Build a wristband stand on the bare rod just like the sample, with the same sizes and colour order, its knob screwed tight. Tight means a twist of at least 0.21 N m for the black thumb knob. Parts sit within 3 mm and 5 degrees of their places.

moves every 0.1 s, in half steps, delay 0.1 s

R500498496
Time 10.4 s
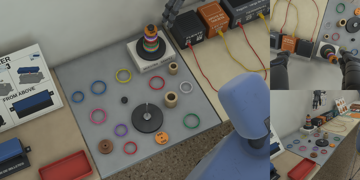C561 R538824513501600500421501439152t500408677i515590678m485590678e646731509

B495500500
B484500500
R502494495 B469500500
B456500501
B447500501
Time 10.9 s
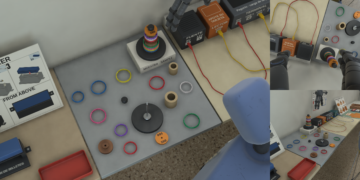C561 R543824507501600499421501439152t500408677i515590678m485590678e650731504

B444500500
B444500500
B452500500
B463500500
B477500500
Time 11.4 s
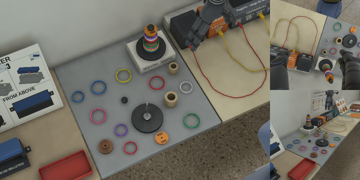C561 R560823484501600500421501439152t500408677i515590678m485590678e666731482

hold
hold
hold
hold
hold
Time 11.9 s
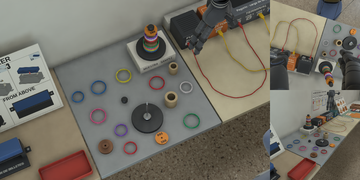C561 R562824482501600499421501439152t500408677i515590678m485590678e669732478

hold
hold
hold
hold
hold
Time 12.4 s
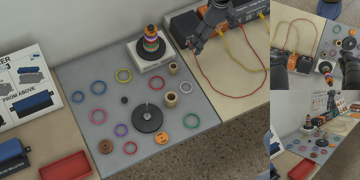C561 R562824482501600500421501439152t500408677i515590678m485590678e670731478

R497500495t500503500i500497500m500497500e501498497
R494502492t500512500i500489500m500489500e497490495
R489508487i500489500m500489500e493488495
R483514484t500510499i500490499m500490499e488488494
R479522479t500508499i500490499m500490499e482482491
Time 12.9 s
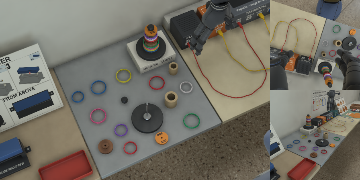C561 R561825480501600500421501439137t500420677i515579679m485579679e668729476

R475524475t500507500i500489500m500489500e477478489
R470528470t500506500i500488500m500488500e473488500
R469532468t500506500i500488500m500488500e471506509
R468534471t500507500i500488500m500488500e471512514
R468532471t500508500i500488500m500488500
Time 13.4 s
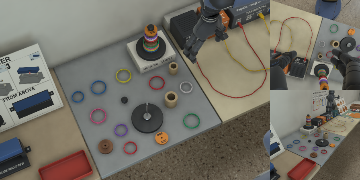C561 R553834474502600500421501439109t500430677i515562678m485562678e660724475

R467530469t500508500i500488500m500488500
R469532468t500509500i500489500m500489500
R470532470t500509500i500495500m500495500
R468532471t500509500i500496500m500496500
R467532469t500509500e466512512
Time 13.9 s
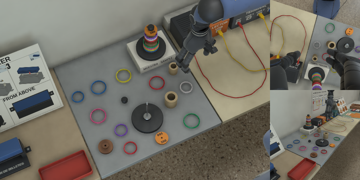C561 R545843467501600500421501439082t500443677i515548678m485548678e650727478

R467534469t500499500e466512512
R468532471501500502500t500504500i500494500m500494500
R468532471i500499500m500499500e466532521
R469532468t500505500i500501500m500501500e464534522
R470534470t500502500i500501500m500501500e461528516
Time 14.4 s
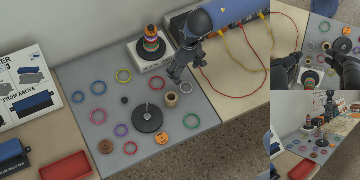C561 R537852459501600500421501439071t500450677i515544678m485544678e638731481

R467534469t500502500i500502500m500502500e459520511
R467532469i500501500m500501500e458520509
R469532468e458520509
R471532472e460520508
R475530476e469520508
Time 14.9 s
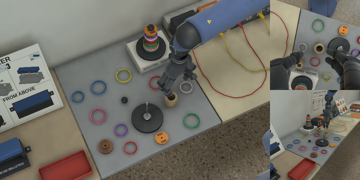C561 R528862452501600500421501439071t500452677i515545678m485545678e626736483

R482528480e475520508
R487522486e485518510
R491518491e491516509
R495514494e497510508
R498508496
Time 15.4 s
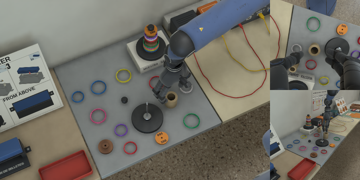C561 R524869449501600500421501439071t500452677i515545678m485545678e618739484

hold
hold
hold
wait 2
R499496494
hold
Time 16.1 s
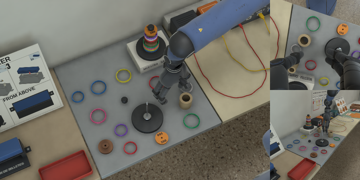C561 R524869449500600500421501439071t500452677i515545678m485545678e617740484

hold
hold
R516498497
R536500496
R562506495
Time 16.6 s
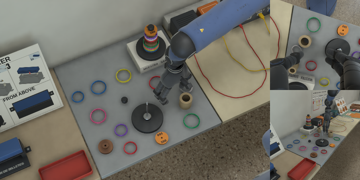C561 R527869448501600500421501439071t500452677i515545678m485545678e618740484

R575512495
R557518495e552514515
R531520496500500500500e524512508
R509512496
R501504497
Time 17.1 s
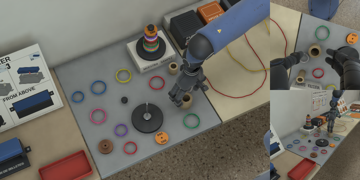C561 R540874448500600500421500439071t500452677i515545678m485545678e630742487

hold
hold
hold
hold
R498508496t500508500i500492500m500492500
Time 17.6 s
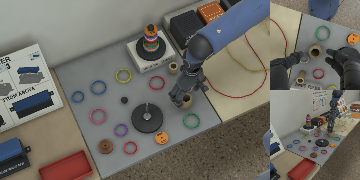C561 R540874448500600500421500439071t500452677i515545678m485545678e630743487

R499520498t500512500i500488500m500488500
R499534498t500512500i500488500m500488500
R501538497t500512500i500488500m500488500
R501534497t500505500i500497500m500497500
R501522497t500504498i500498499m500497499
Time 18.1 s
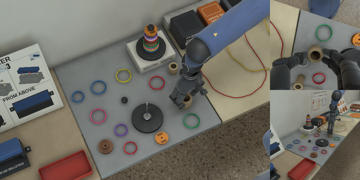C561 R540882448500600500421500439044t500466677i515532678m485533678e628747489

R501512497t500510497i500494498m500493498
Rt500515495i500489497m500489497
Rt500514496
Rm500488498
Rt500514497
Ri500490498
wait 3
R499498498
R499484498e507490497
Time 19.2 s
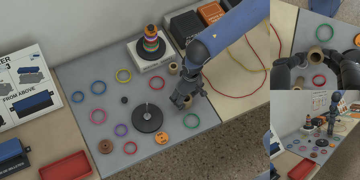C561 R540884448500600500421500439042t500467676i515531677m485532678e627749490

R498464496e514478491
R500430496e527460483
R502402495e538448477
R500386496e540442472
R495384494e534442468
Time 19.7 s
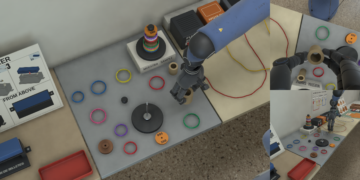C561 R540868448500600500421500439042t500467676i515532678m485532678e632741487

R484388490e519446466
R472390487e503446465
R452400479e479450466
R435412471e456454463
R417432462e433462466
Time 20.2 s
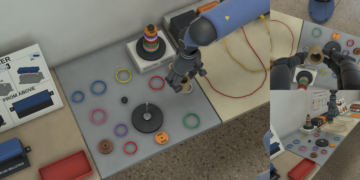C561 R533840445500600500421500439042t500467676i515532678m485532678e635725477

R407452458e416472469
R399472455e404484471
R401490456e404496475
R413516462e411512485
R433546470e422528500
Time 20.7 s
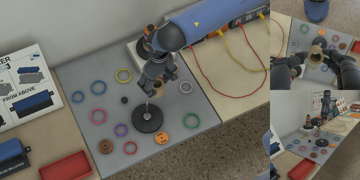C561 R507832434501600500421501439042t500468676i515532678m485532678e611718468

R463578482e444546518
R488600494e462558532
R502612499e469566537
R501610497e470566534
R501606497e468564531
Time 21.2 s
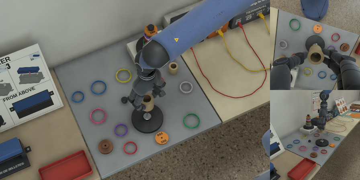C561 R501856432501600500421501439042t500468676i515532678m485532678e595729471

R500592496e473558526
R503568496e481546520
R501542497m500487496e491532513
R502516499
hold
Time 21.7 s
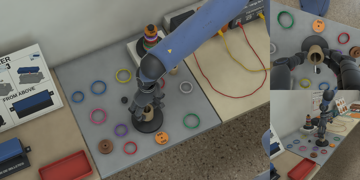C561 R500875432500600500421500439042t500467676i515532678m485532678e588741476

hold
hold
R499500498
R500504500
R500508500
R502510499
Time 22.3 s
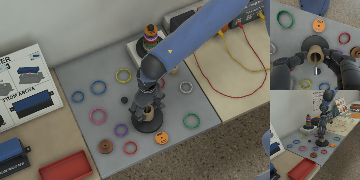C561 R501876432500600500421500439042t500467676i515531678m485532678e588742476

R501512497
R500512496
R498510496
R499504498
R499500498
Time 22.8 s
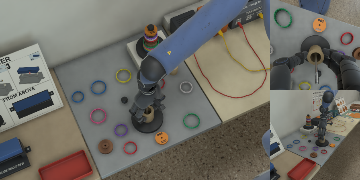C561 R501879432500600500421500439042t500467676i515531678m485532678e587744477

R501498497501500502500
hold
hold
R498500496t500510497i500492498m500491498
Rt500503499i500497499m500497499
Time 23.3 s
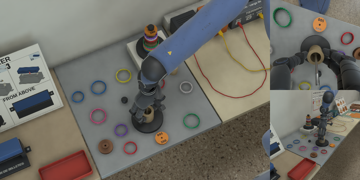C561 R501879432499600501421500439042t500467676i515531678m485532678e588745477

Rt500499500i500501500m500501500
R501494497t500498500i500502500m500502500
R501482497500496500500t500497500i500503500m500503500
R499466498500492500500t500496500i500504500m500504500
R494446501500490500500t500488500i500512500m500512500e514466487
